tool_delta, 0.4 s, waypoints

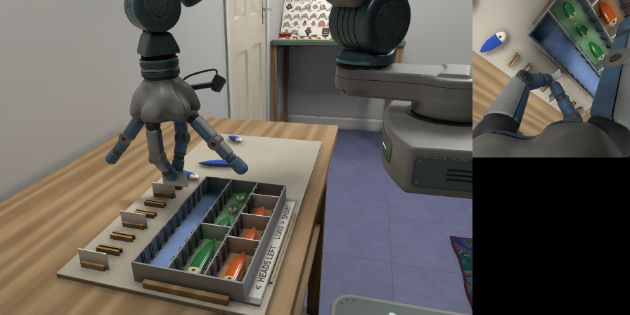R -117 280 611, 3 100 -1, -30 0 -95, 0, tips 0 -9 157, 121 0 141, 0 9 157, -121 0 141. Base. Camera 370, -1 39 92, 100 4 0

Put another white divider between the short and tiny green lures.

R591508513500500500500t500501499i500500500m500498499r500500500 B500500500
